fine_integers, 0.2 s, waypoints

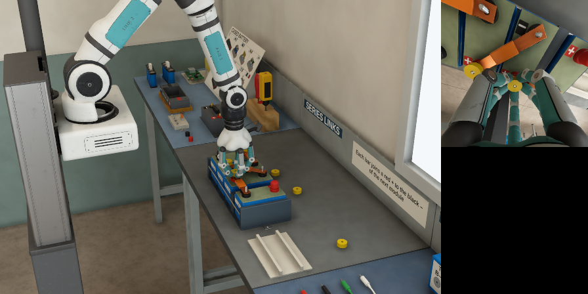R 468 -3 969, 0 0 -100, -54 -84 0, 21, tips 0 -18 146, 18 -6 146, 11 16 146, -11 15 146, -18 -6 147. Base. Camera -43 -1555 1858, 26 86 -44, 95 -30 -3
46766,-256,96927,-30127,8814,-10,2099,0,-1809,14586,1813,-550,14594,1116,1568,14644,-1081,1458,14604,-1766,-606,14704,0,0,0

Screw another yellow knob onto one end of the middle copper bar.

46862,-254,97049,-27498,15181,16,634,0,-918,14115,511,-279,13935,149,519,13889,-305,342,13854,-308,-41,13901,1,-3,-1
